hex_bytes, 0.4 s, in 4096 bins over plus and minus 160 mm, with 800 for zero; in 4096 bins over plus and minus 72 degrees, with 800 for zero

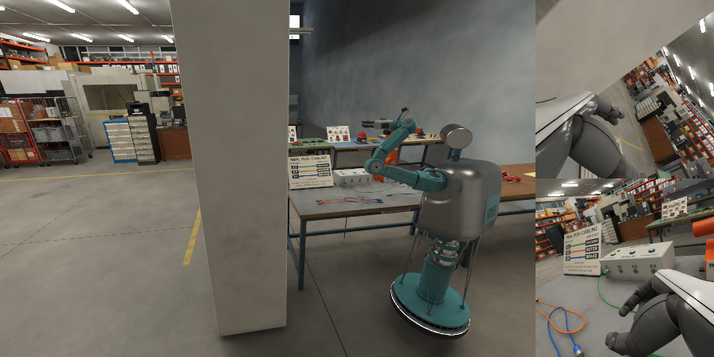R 1048 709 1682, -79 53 -30, -36 0 93, 15, tips 15 26 124, 16 68 125, 6 44 74. L 650 185 1424, -6 -6 100, 98 -18 5, 96, tips 15 12 123, 21 -106 124, 4 -106 125. Base. Camera 850, -1 36 93, 100 2 0

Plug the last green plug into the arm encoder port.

55C82D9C3800800800D61800800800800800800800800800800800800800800800000800800800800800800800800800800800800
